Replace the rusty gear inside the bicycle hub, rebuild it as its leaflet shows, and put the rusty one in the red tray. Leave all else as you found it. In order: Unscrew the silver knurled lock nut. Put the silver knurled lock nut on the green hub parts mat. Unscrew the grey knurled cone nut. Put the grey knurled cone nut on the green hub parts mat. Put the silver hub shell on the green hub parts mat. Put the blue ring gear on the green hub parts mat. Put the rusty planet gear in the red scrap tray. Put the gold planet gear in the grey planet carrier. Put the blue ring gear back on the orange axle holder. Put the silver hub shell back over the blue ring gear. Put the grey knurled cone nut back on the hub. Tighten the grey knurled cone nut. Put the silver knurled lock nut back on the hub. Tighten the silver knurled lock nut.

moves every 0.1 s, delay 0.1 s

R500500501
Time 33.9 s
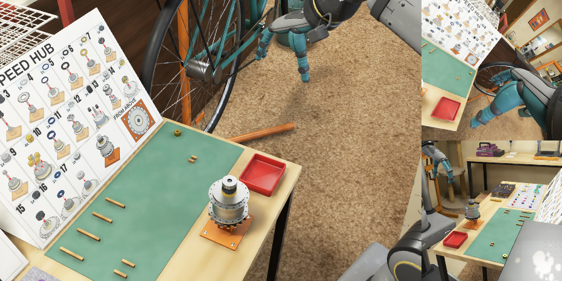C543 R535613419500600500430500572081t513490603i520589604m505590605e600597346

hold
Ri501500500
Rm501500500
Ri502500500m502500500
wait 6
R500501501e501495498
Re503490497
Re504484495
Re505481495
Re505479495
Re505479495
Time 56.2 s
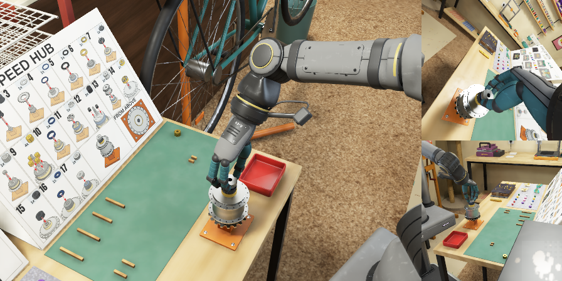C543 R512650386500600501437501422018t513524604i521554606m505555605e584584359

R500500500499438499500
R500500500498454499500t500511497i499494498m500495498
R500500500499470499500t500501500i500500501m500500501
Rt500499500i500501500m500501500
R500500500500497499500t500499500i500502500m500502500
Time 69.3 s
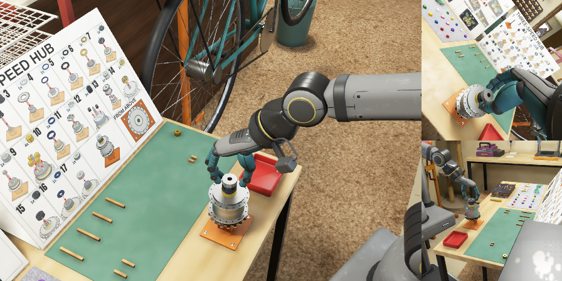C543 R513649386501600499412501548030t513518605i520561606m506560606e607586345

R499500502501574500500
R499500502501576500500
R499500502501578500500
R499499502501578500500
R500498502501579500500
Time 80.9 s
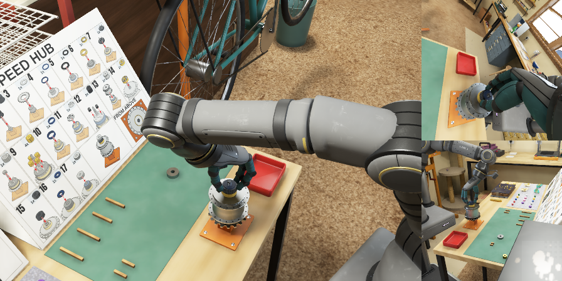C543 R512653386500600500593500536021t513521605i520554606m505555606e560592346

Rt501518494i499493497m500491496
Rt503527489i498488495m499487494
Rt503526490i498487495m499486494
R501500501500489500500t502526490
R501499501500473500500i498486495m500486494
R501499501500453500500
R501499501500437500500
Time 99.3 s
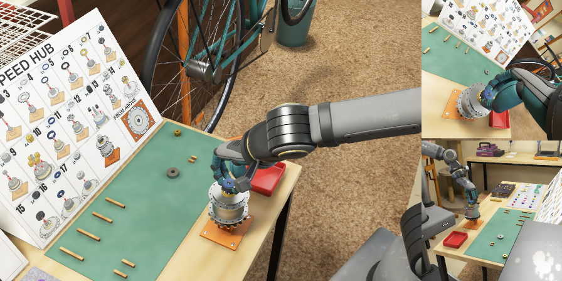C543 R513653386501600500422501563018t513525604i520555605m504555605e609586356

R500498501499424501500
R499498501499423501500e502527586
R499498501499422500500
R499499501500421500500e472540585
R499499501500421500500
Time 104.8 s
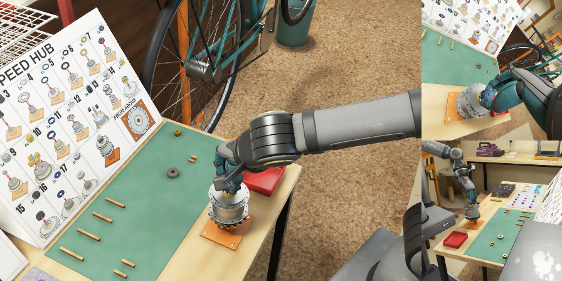C543 R512653386501600500451501587018t513524604i520555605m505554605e599584351

R500498501500427502500
R500498501499428502500
R500498501499428501500e511515569
R500498501499425500500
R499499501499423500500e485527582
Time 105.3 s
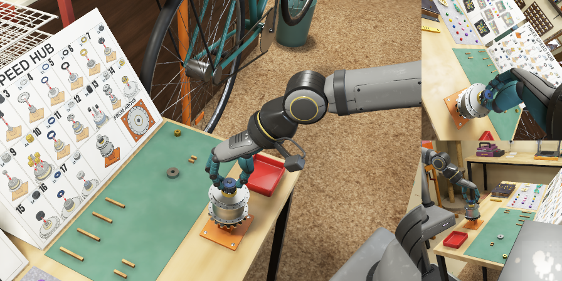C543 R513652386500600500400501491018t513524604i520555605m505555605e613589372

R499499501500422500500
R499499501500422501500
R500499500500422500500
R500499500500422500500t500520493i499489496
R500499500500430499500
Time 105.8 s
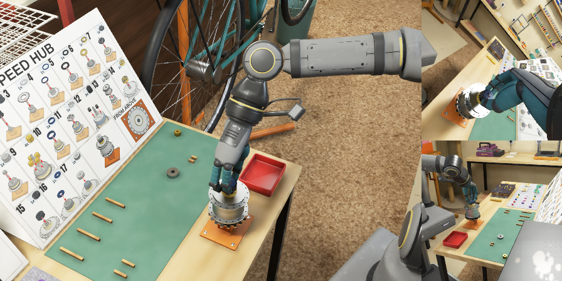C543 R512652386500600500462500407018t512524604i520555605m505555605e597603400

R500499500500442500500t500517494i499490497m500492496
R500499500500460500500t500507498i499496499m500497499
R500498500500476500500t501500500i499501500m500501500
R500498500501490500500t501499500i499502500m500502500
R500498500501500500500t500499500i500503500m500502500
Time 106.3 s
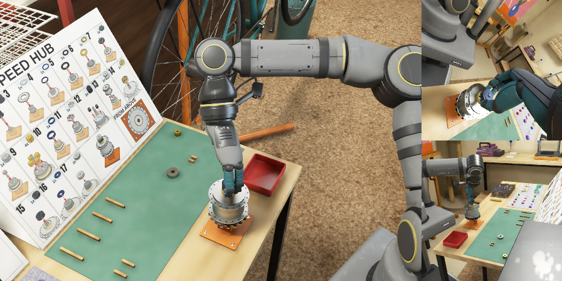C543 R512652386500600499518499402021t513522605i520555605m505555605e583610406

R500499500501514500500t500499500i500503500m500503500
R501499501500528500500t499497499i500504500m500504500
R501499500500546500500
R501499501500561500500t500497500
R501499500500572500500
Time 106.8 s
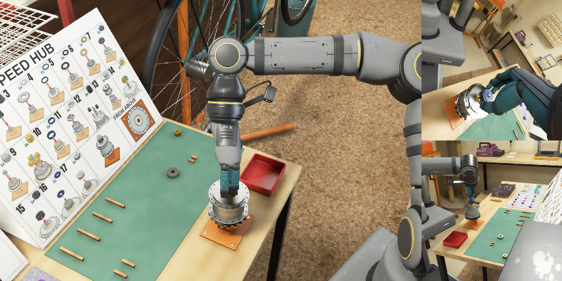C543 R512652386500600500486500401028t512519604i520560605m505560605e588608404

R500499501500577500500t500500501
R500499501500578500500
R500500501500578501500t500501500m501500500e537466425
R500501501500577501500
R500502500500576501500
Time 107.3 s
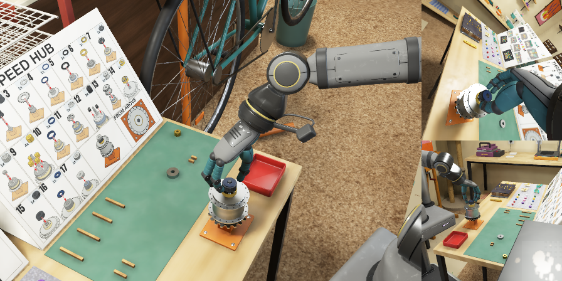C543 R512651386500600501403501476029t513519605i520560605m505560605e612590376

R500502500499574500500
R500502500499572500500
R499502501499572500500
R499501501500574501500e468493470
R499500501501577501500
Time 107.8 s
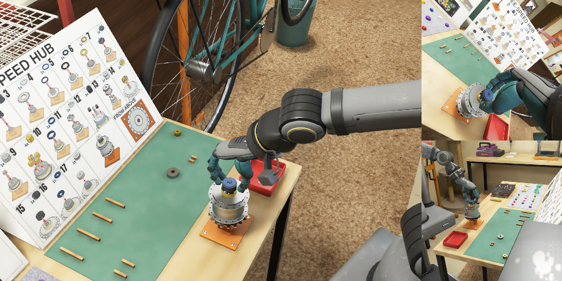C543 R513652386501600499422502563029t513519604i520560605m506560605e609585353

R499498501502578501500
R499498501502579501500
R499498501501579500500
R500499501501579500500
R500499500500579499500
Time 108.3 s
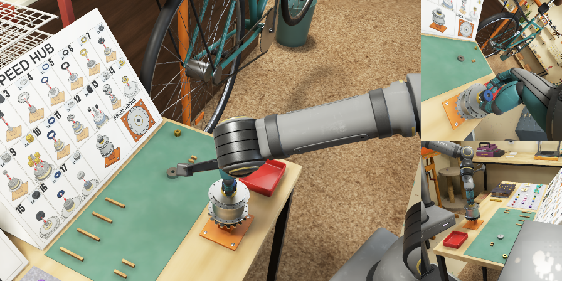C543 R512652386499600499531501595029t513519604i520560605m506560605e583584355

R500499500500574499500t500505500i500496500m500496500
R500499500500567499500
R501499500500551499500t500505500i500495500m500496500
R501499501500531499500t500504500i500495500m500495500
Rt501500500i500498500m500498500
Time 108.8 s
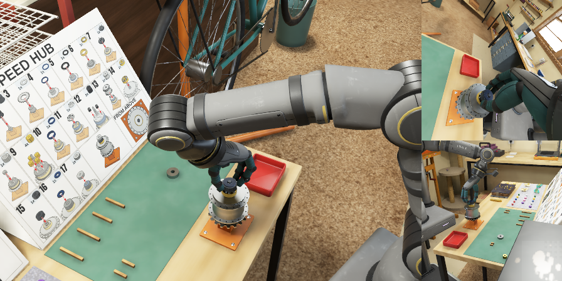C543 R512652386500600500592500539022t512522605i520556605m506556605e565590362

Rt502508498i500497499m499497499
Rt503517495i499494498m499494497
Rt504524492i499491497m499491496
Rt504522492
R501499501500497500500i499490497m500491497
R501499501500483500500t504520493
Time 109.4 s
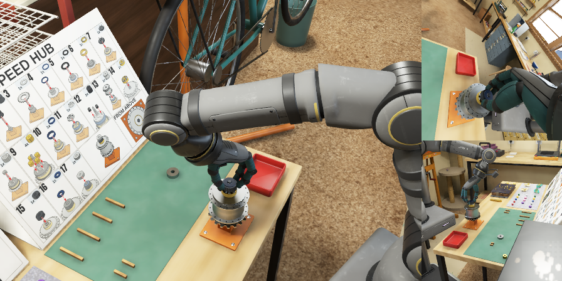C543 R512652386500600500593500536019t511524604i520555605m505555605e564590362

R501499501500465501500
R501499501500445501500m500492497
R501499501500432500500
R500499501500425500500t500513496i498494498m500495498
R500499502500422500500t500515496i498493498m500494498
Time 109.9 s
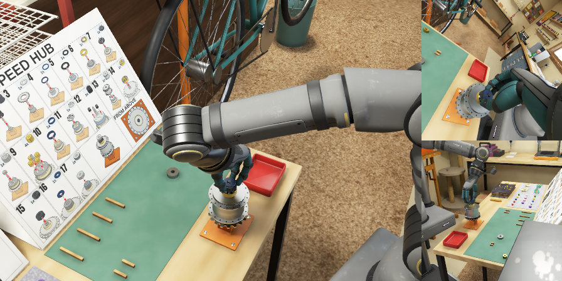C543 R512652386500600500556500583018t514524604i521555605m505554605e578585356

R500499501500421500500t500517495i498492498
R500499501500421500500t501519494i499490497m500492497
R500499501500421500500m500493497e561505491
R500499501500422500500
R500499501500424501500
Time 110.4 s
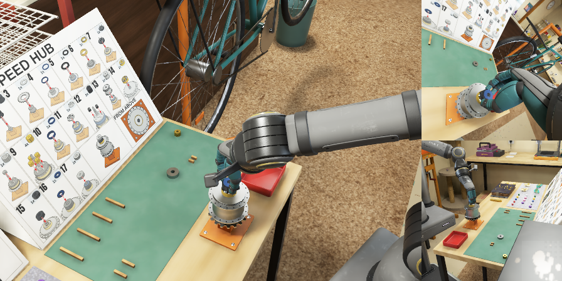C543 R513652386501600499451501587018t513524604i521555605m505554605e603585350

R500498501500426501500
R499498501500427502500e520509553
R499499501499426501500
R499499501499424501500
R499499500500422500500e481518573
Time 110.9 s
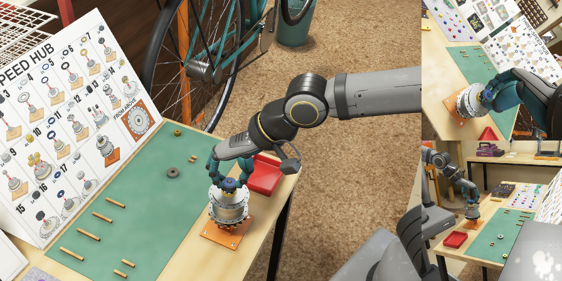C543 R513652386501600500401500512018t513525604i521556605m505555605e612587364

R499499500500421501500
R499499500500421500500
R500499500500421500500
R500499500500421500500
R500500500500429500500
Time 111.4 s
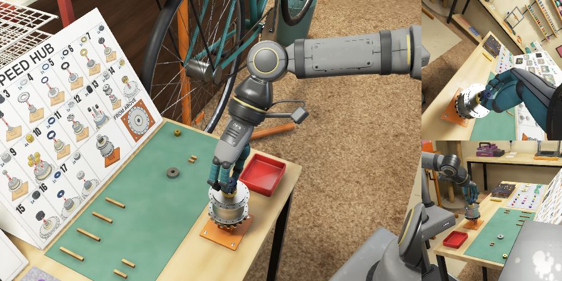C543 R512652386500600500444500417018t512524604i521555605m505555605e600596392

R500501501500441499500
R500500500501460499500
R500499500501478499500
R500497500
R501495500501498500500
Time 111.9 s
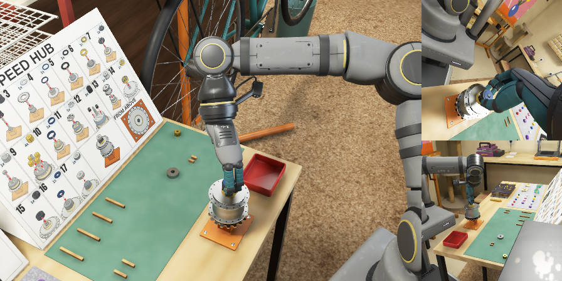C543 R512652386500600499519499402018t512524604i521554605m505555605e581607403

hold
hold
Rt501518494i498492498
Rt500513496i498494498m500494498
R500499501
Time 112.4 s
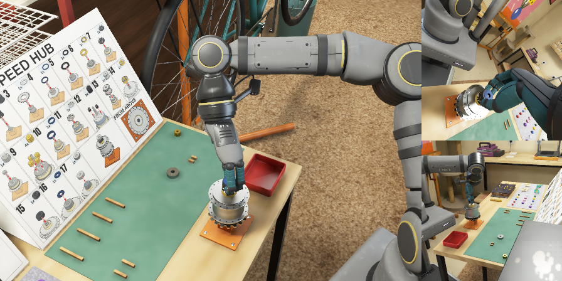C543 R512651386500600500520500402018t512524604i521554605m505555605e582607403

hold
Rm500494498
hold
R500498501t501512497i499494499m500495498
R500493501t501511497i499495499
